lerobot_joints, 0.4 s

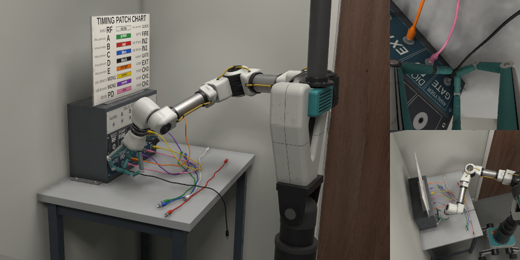R joints 88 28 -107 99 56 -69 -35, 701 -68 16, 44 -5 -90, -41 88 -25, 7, tips 0 -12 168, 6 6 166, -3 8 166. Torso joints 364. Base. Camera -414 1269 656, 50 -83 -26, -85 -52 2
{"j1.pos": 88.5, "j2.pos": 27.8, "j3.pos": -107.2, "j4.pos": 99.2, "j5.pos": 56.1, "j6.pos": -69.5, "j7.pos": -35.4, "grip.pos": 4, "thumb_x.pos": 0.0, "thumb_y.pos": -12.0, "thumb_z.pos": 168.2, "index_x.pos": 6.5, "index_y.pos": 5.6, "index_z.pos": 165.7, "middle_x.pos": -3.4, "middle_y.pos": 7.9, "middle_z.pos": 166.2, "t1.pos": 364.2, "forward.pos": 0.0, "left.pos": 0.0, "turn_left.pos": 0.0}

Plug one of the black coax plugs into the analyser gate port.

{"j1.pos": 88.2, "j2.pos": 28.3, "j3.pos": -108.5, "j4.pos": 101.4, "j5.pos": 50.3, "j6.pos": -68.0, "j7.pos": -35.7, "grip.pos": 0, "thumb_x.pos": 0.0, "thumb_y.pos": -2.3, "thumb_z.pos": 163.7, "index_x.pos": -0.3, "index_y.pos": -0.1, "index_z.pos": 161.7, "middle_x.pos": -0.4, "middle_y.pos": -0.2, "middle_z.pos": 161.9, "t1.pos": 364.2, "forward.pos": 0.0, "left.pos": 0.2, "turn_left.pos": 0.0}
